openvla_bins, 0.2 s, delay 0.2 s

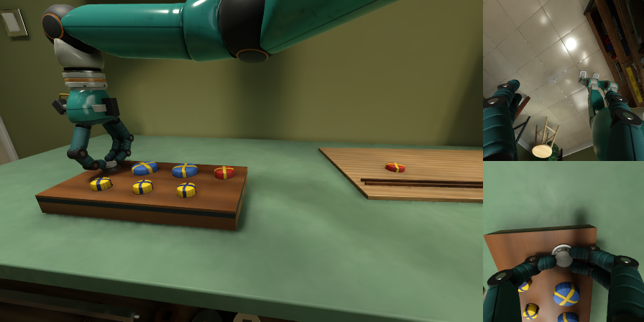R -272 9 406, 1 93 36, 15 -36 92, 17, tips 0 -18 129, 12 15 131, -12 17 131. L -436 -22 -259, 0 94 35, 69 -25 68, 126, tips 0 75 145, 12 -74 147, -12 -74 147. Base. Head -40 21. Camera 198, 0 -93 -36

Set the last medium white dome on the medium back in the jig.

128 128 128 128 128 128 35 128 125 129 128 131 129 128 132 130 128 128 128 128 128 128 255 128 128 128 128 128 128 128 128 128 128 128 128 128 128
